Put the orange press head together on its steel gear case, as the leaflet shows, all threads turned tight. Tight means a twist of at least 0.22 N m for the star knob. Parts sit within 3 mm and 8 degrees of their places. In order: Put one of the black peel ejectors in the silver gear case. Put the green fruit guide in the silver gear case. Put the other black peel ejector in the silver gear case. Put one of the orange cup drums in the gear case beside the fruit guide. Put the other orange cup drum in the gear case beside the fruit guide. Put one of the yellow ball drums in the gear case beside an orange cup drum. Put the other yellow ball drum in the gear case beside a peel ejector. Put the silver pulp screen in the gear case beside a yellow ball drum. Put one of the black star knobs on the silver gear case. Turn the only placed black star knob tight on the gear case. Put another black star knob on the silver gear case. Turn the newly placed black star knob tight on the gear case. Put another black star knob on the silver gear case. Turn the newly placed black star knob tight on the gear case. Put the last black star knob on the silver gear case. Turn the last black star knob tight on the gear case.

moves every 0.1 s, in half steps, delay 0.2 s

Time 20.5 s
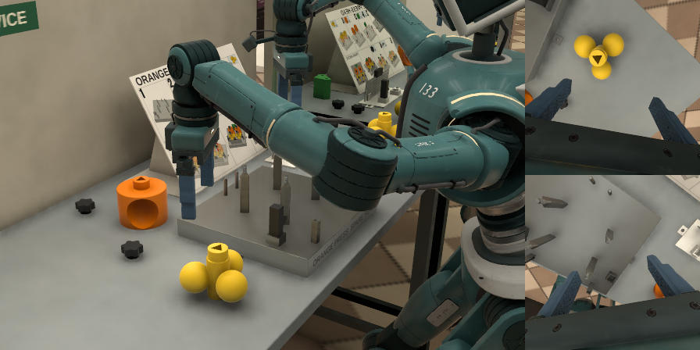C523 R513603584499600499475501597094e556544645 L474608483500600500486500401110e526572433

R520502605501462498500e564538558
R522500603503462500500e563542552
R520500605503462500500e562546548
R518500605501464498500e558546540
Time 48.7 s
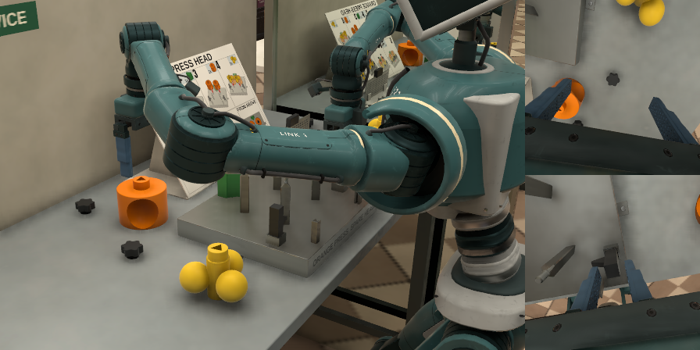C523 R543627581500600500551500586041e583559644 L448608519500600500449500414110e478573453

R534486580500504500500
R538502588500506500500e606536531
R539506592501506498500e606538521
R539506592501506498500
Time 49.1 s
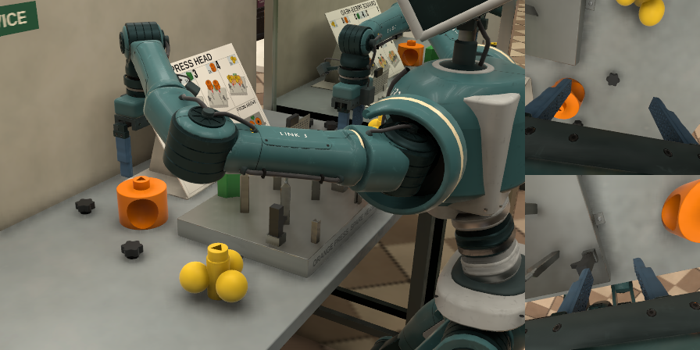C523 R548622594499600500554501584058e597561649 L448608519500600500449500414110e478573453

R539506595501506498500
R538506594501506498500
R539508592501506498500
R535506585501504498500
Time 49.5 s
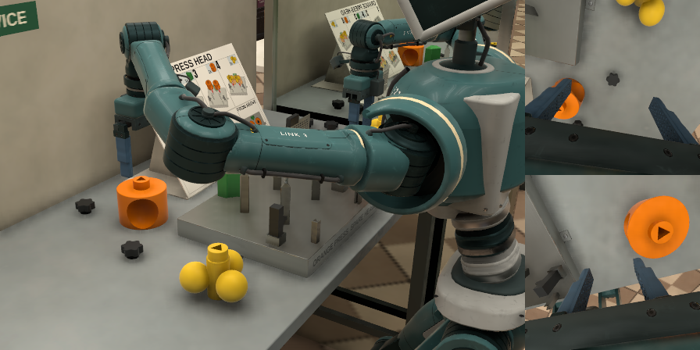C523 R556623615500600500558501582058e621572652 L448608519500600500449500414110e478573453

R529504570501504498500
R521504550
hold
hold
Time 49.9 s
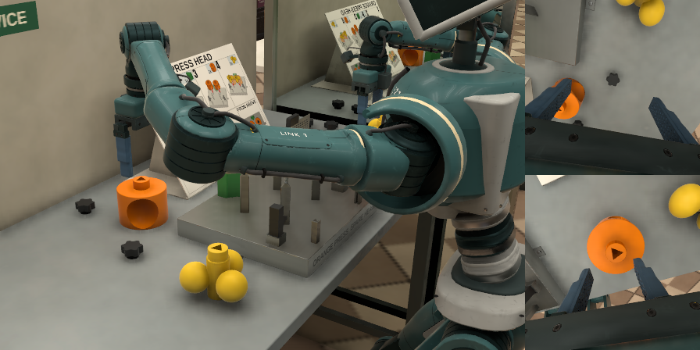C523 R564624632500600499560501580058e636581649 L448608519500600500449500414110e478573453

R499500502
hold
R500500500
R498510499
